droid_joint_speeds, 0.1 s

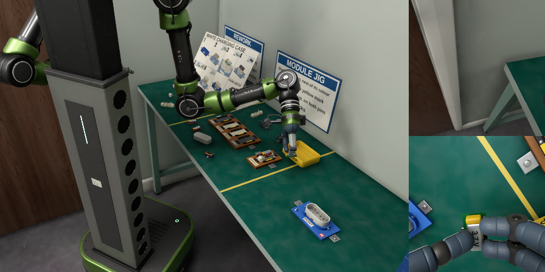R joints 73 1 112 -52 -97 -105, 95 -644 907, -15 -18 -97, 92 34 -20, 5, tips 0 -11 129, 12 11 131, -12 11 131. L joints 1 -59 141 30 -21 81, 304 268 948, 67 47 -57, 57 -82 0, 126, tips 0 75 145, 12 -74 147, -12 -74 147. Torso joints 645. Base. Camera -815 -770 1551, 75 37 -55, 45 -89 1

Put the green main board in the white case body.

[0.59, 0.74, -0.86, 0.20, -0.40, 0.50, 1.00, 0.000, 0.000, 0.000, 0.000, 0.000, 0.000, 0.000, 0.000, 0.000, 0.01, 0.00, 0.00, 0.03, -0.01, -0.03, 0.00, 0.000, 0.000, 0.000, 0.000, 0.000, 0.000, 0.000, 0.000, 0.000, 0.000, 0.000, 0.000, 0.00]
